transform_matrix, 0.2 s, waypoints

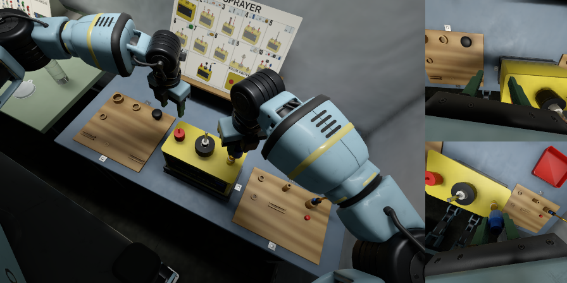R 483 -163 270, -1 -1 -100, 68 -74 0, 31. L 533 79 211, -1 1 -100, -8 -100 0, 55. Base. Camera 222 -203 769, 43 19 -88, 49 -87 6
right matrix: 0.737 0.676 -0.007 0.483 0.676 -0.737 -0.007 -0.163 -0.010 0.000 -1.000 0.270; gripper: 0.031
left matrix: 0.997 -0.081 -0.008 0.533 -0.081 -0.997 0.005 0.079 -0.008 -0.005 -1.000 0.211; gripper: 0.055
base: 0.000 0.000 0.000

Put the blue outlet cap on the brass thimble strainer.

right matrix: 0.737 0.676 -0.004 0.486 0.676 -0.737 -0.005 -0.153 -0.007 0.001 -1.000 0.263; gripper: 0.000
left matrix: 1.000 -0.029 -0.008 0.548 -0.029 -1.000 0.005 0.120 -0.008 -0.005 -1.000 0.178
